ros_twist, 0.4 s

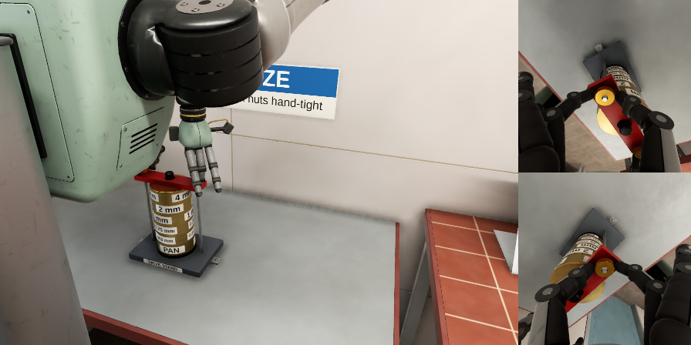R 369 -29 258, -1 1 -100, -70 -72 0, 28, tips 0 -24 145, 23 93 137, 0 22 147, -23 93 137. L 370 128 257, 0 1 -100, 84 -54 0, 28, tips 0 24 145, 23 -94 136, 0 -22 146, -23 -93 137. Base. Camera -329 -433 650, 85 29 -43, 33 -94 1

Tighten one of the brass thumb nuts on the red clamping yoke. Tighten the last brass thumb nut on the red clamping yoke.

right_twist: {linear: {x: -0.002, y: 0.000, z: 0.000}, angular: {x: 0.03, y: -0.04, z: 2.10}}
right_gripper: {position: 0.021}
right_thumb: {thumb_x: 0.000, thumb_y: 0.009, thumb_z: 0.000}
right_index: {index_x: 0.000, index_y: 0.010, index_z: -0.009}
right_middle: {middle_x: 0.000, middle_y: -0.011, middle_z: 0.000}
right_ring: {ring_x: 0.000, ring_y: 0.014, ring_z: -0.012}
left_twist: {linear: {x: -0.001, y: -0.001, z: 0.001}, angular: {x: 0.00, y: -0.01, z: 2.10}}
left_gripper: {position: 0.021}
left_thumb: {thumb_x: 0.000, thumb_y: -0.009, thumb_z: 0.000}
left_index: {index_x: 0.000, index_y: -0.014, index_z: -0.010}
left_middle: {middle_x: 0.000, middle_y: 0.008, middle_z: 0.002}
left_ring: {ring_x: 0.000, ring_y: -0.015, ring_z: -0.013}
cmd_vel: {linear: {x: 0.000, y: 0.000}, angular: {z: 0.000}}
